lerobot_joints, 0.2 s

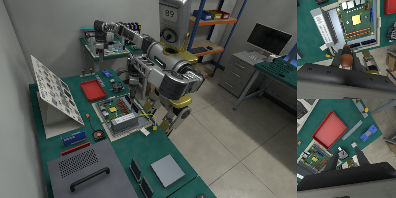R joints 97 77 -76 120 -78 107 74, 341 -331 220, 0 0 -100, -50 -87 0, 52. L joints 113 25 -96 123 109 -82 68, 300 43 191, 1 0 -100, -47 -89 0, 29. Torso joints 370. Base. Camera 677 675 777, -47 -60 -64, -84 52 13
{"right_j1.pos": 96.7, "right_j2.pos": 77.4, "right_j3.pos": -75.6, "right_j4.pos": 120.0, "right_j5.pos": -77.9, "right_j6.pos": 107.4, "right_j7.pos": 74.4, "right_grip.pos": 47, "left_j1.pos": 112.9, "left_j2.pos": 24.9, "left_j3.pos": -95.8, "left_j4.pos": 122.7, "left_j5.pos": 109.5, "left_j6.pos": -82.5, "left_j7.pos": 67.7, "left_grip.pos": 26, "t1.pos": 370.1, "forward.pos": 0.0, "left.pos": 0.0, "turn_left.pos": 0.0}

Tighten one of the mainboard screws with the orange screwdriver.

{"right_j1.pos": 96.8, "right_j2.pos": 77.3, "right_j3.pos": -75.5, "right_j4.pos": 119.8, "right_j5.pos": -77.8, "right_j6.pos": 107.5, "right_j7.pos": 74.4, "right_grip.pos": 47, "left_j1.pos": 109.9, "left_j2.pos": 25.4, "left_j3.pos": -93.4, "left_j4.pos": 122.8, "left_j5.pos": 107.9, "left_j6.pos": -84.5, "left_j7.pos": 40.2, "left_grip.pos": 17, "t1.pos": 369.3, "forward.pos": 0.0, "left.pos": 0.1, "turn_left.pos": 0.0}
